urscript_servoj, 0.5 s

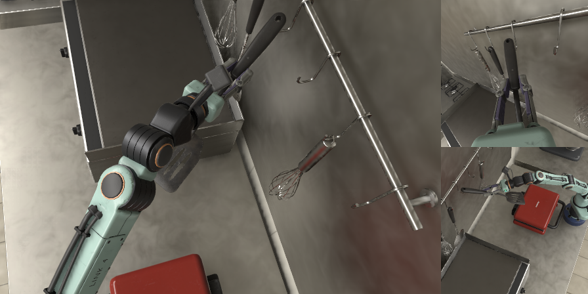R joints -12 37 -28 32 -7 38 20, 626 0 584, 96 -15 -25, -15 -99 0, 19. Camera 302 -80 1027, 41 9 -91, 47 -87 13
servoj([-0.2156, 0.6520, -0.4861, 0.5557, -0.1209, 0.6565, 0.3438])
rq_move(204)

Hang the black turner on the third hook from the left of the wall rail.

servoj([-0.2587, 0.6221, -0.5130, 0.6737, -0.1022, 0.5781, 0.3310])
rq_move(255)
